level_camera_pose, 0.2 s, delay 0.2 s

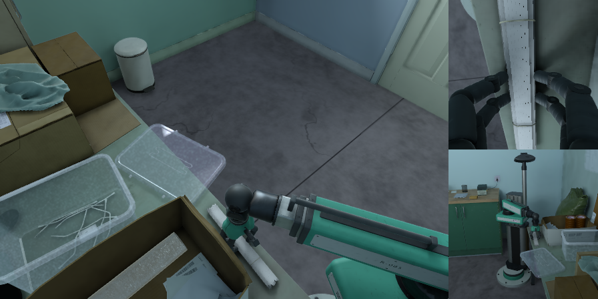R 46 915 378, 3 100 -4, -82 0 -58, 33, tips 18 -27 146, 18 22 146, -18 24 146, -18 -26 146. Camera 931, 0 77 64, 100 0 0
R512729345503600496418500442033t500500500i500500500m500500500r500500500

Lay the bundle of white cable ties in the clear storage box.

R512729345503600496418500442018t500522492i500468485m500468486r500535485
